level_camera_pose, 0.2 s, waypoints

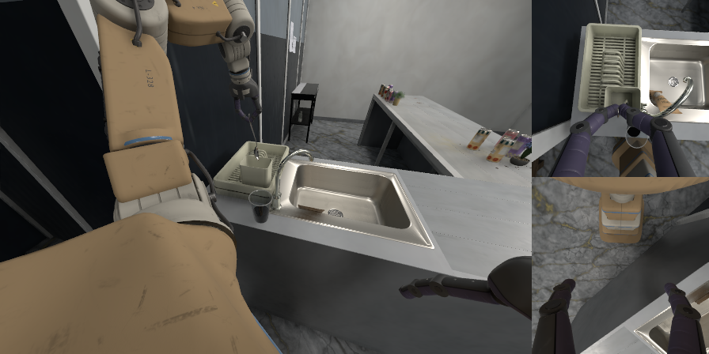R 235 272 42, 0 100 0, -48 0 88, 126, tips 0 -74 146, 0 74 147. L -57 207 649, 10 92 38, 98 -3 -20, 0, tips 0 4 145, 0 -7 146. Camera 583, 0 59 81, 100 0 0
R559568261500600500452500588126t500500500i500500500 L486552412510592538598497480000t500500500i500500500

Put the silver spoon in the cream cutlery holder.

L485552416508591540598500481000t500473481i500542468
